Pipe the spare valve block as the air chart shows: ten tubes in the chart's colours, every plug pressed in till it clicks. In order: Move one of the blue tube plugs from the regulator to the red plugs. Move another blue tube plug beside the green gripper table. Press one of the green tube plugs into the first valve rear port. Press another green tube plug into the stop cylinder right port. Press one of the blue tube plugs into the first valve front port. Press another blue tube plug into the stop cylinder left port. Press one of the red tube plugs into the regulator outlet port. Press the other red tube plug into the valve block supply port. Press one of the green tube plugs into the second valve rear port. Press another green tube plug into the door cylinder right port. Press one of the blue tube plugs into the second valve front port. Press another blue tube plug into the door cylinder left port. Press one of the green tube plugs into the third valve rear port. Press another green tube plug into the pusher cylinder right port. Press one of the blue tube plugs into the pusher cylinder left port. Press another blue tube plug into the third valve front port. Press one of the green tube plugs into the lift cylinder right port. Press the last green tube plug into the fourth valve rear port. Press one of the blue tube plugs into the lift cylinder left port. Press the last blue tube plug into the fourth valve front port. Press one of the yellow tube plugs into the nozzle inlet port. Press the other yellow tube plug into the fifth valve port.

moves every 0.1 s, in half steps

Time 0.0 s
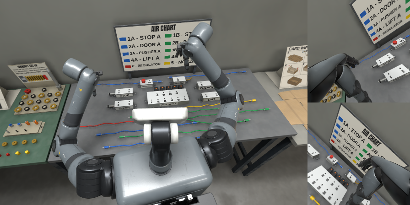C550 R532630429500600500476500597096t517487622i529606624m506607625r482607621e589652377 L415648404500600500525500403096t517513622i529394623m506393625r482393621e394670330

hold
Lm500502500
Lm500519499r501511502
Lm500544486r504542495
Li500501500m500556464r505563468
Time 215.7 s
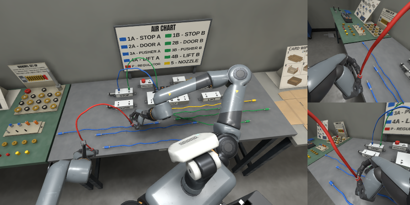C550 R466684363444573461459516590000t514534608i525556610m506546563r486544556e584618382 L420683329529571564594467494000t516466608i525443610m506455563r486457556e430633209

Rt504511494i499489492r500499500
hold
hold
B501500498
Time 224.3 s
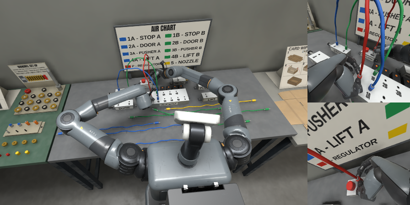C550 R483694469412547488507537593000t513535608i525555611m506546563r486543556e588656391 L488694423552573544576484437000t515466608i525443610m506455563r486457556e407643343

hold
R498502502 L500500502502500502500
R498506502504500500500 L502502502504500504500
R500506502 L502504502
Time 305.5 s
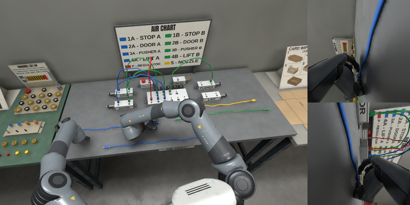C550 R498710385576563514498481598010t517528607i526565609m506544575r487540566e533630348 L353710368425565486533518407009t518472608i526436609m506456574r487460567e417637278

L502504498
R500504500 L500504500
hold
Lt500501500
Rt500502500i500497500 Lt500498500i500503500
Rt500505500i499495500 Lt500496500i500505500
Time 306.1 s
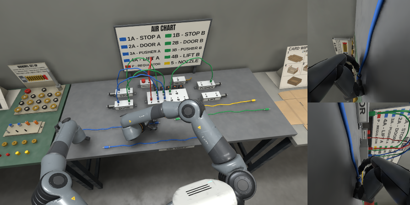C550 R498710385576564514498481598010t517528607i526565609m506544575r487540566e533631348 L353710368425565486533518407009t517472608i526436609m506456574r487460567e417637278

hold
Ri499495500 Lt500497500i500505500
Ri499495500 Lt500498500i500505500
Ri499495500 Li500505500
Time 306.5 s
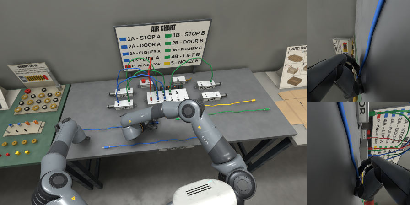C550 R498710385576564514498481598003t517533607i525560609m506544575r487540566e533631348 L353710368425565486533519407003t517468608i525441609m506456574r487460567e417637278

Rt500502500i499495500 Lt500502500i500501500
Rt501502498i500496498 Lt501493496i499507496m500500499r500500498
Rt502511494i499489493m500500497r500501498 Lt503483491i499515490m500500497r500500497
Rt503519489i498482487r500500497 Lt504477487i499519486
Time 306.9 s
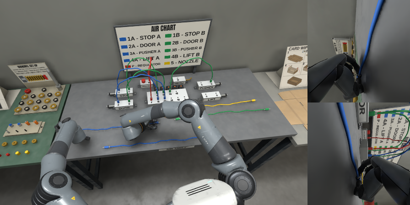C550 R498710385576564514498481598001t517533607i525558608m506544574r487540566e533631348 L353710368425565486533518407001t517467607i525442608m506456573r487460565e417637278

Rt503521489i498481487m500500497 Lt504479488m500500497r500500497
R498502498498500504500t504522488i498479486m500500497r500500497 L502502500500500496500t504478488i498521485m500500497r500500497
R496498498497500508500m500500497r500500497 L504498500501500492500m500500497
R494490498497500516500i498478484m500500497 L506490500503500484500m500500497r500500497
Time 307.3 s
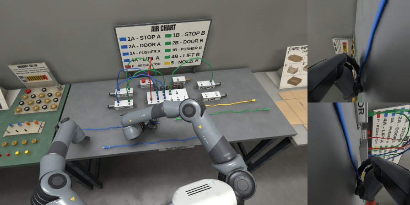C550 R498710385574566513499482598000t515535607i525558609m506544570r487540562e534630348 L354710368427567486534518408000t515466607i525442609m506456569r487460562e416637277

R494482500496500524500m500500497r500500497 L506482500504502474500t506480489i498520485m500500497
R494474500493502536500t507518491i499481487m500500497 L506474500507504464500t507485492i499517488m500500497r500500497
R494472498491504543500t507513494i499485490m500500497r500501497 L508472499509502457500t507490495i499513491m500500497r500499497
R496476498493504540500t507510496i499488492m500500497r500501497 L506474498515494453500t507488495i499514491m500500497
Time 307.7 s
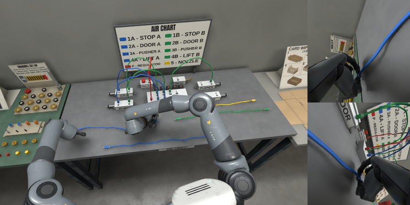C550 R495706384556583509504487599000t513535607i525557610m506544566r487540559e545625351 L356706368445583490536513408000t514465607i525443609m506456566r487459558e412637270

R496482500496504534500t506509496i499489493m500500497 L502480500521486453500t507486493i499516489
R494484500494502530500m500501498r500501499 L500484500523480454500t506483491i499518487m500499498r500499499
R496484500494502528500r500502499 L502484498521478455500t506481489i498520485
R494480500496502528500 L508482499517480457500t506481490i499519485r500499499
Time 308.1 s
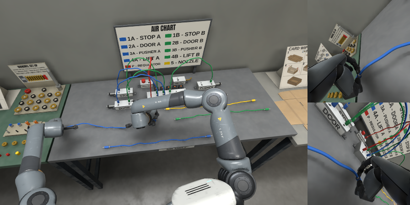C550 R494703384535594505508492599000t515534607i525557610m506545563r487542557e556622352 L358702368477597500553512416000t515465607i525443609m506455563r487458557e409641266

R492478499496502528500i499489492 L510478499515482459500t506485493i499516489r500499499
R490476499496500528500 L512478497513484459500t506490495i499513491
R490476499496500528500 L514478497513484461500t505492496i499511492
R486470501495500536500 L527470492511492465500t505491496
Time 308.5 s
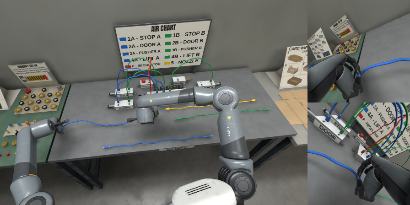C550 R491698384515599502510497599000t516534607i525557610m506545563r486543556e565621353 L361698368506599509565503424000t516466607i525443609m506455563r486457556e407644263

R486466503495498544500 L543462485510502473500
R491468507499498544500 L558466474511514491500i499512492
R497474510501496538500t505511495i499488492 L567472463510518507500
R501482512504496532500t504510496i499489493 L572480453514496501500t504487494i499514490r500500501
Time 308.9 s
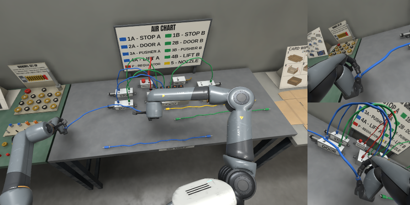C550 R487691385485599500508501600001t516534607i525557610m506545563r486543556e579621352 L373691363516598515560503420000t517466607i525443609m506455563r486457556e404640251

R503488514504498530500 L576486447519468485500t505485493i499516489e500454412
R505490516504498528500 L580490444520454479500t505483491i499518487
R505488518504498526500 L584490442517450481500t505481490i498520485
R505488518502500522500 L586490442515448483500t506479488i499521483
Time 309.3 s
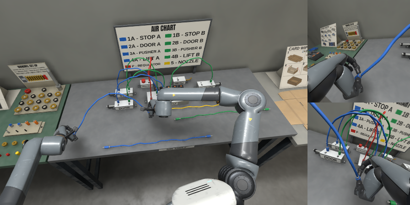C550 R487689388464593502506500600001t517534607i525557610m506545563r486543556e589624351 L390688352519592535581505442000t516466607i525443609m506455563r486457557e405631233

R505488518503502520500 L586488442515446487500
R505488518503502520500 L586488442513444491500
R505488516503502518500 L586486442511444493500
R507488517503504514500 L584488446510444495500
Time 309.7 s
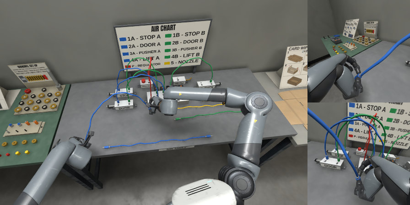C550 R488686392451587504507500600001t517534607i525557610m506545563r486543556e595626349 L409685340509586551598502479000t516466607i525443609m506455563r486457557e407628226

R507490513503508512500 L578490452508442499500e509470545
R510492507505514510500e504492494 L565492461508442503500e513464573
R512494503505520508500 L552494472508442507500e515466591
R516496497506526506500 L539498481507442509500e521472604
